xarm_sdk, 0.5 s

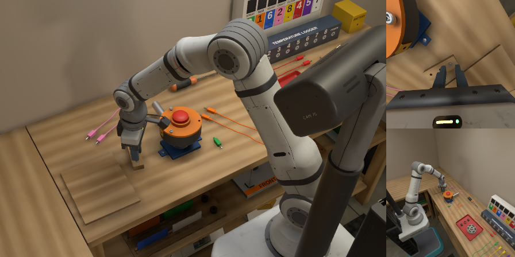R 507 224 905, 1 0 -100, -76 65 -1, 20. Base. Camera -334 593 1920, 59 -39 -71, -53 -84 2
arm.set_servo_cartesian([507.1, 223.6, 904.8, -179.6, 0.1, -130.6])
arm.set_gripper_position(155)
base.move(0.0, 0.0, 0.0)

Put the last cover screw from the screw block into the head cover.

arm.set_servo_cartesian([508.0, 222.8, 895.8, -179.9, 0.5, -130.3])
base.move(0.1, -0.1, 0.0)
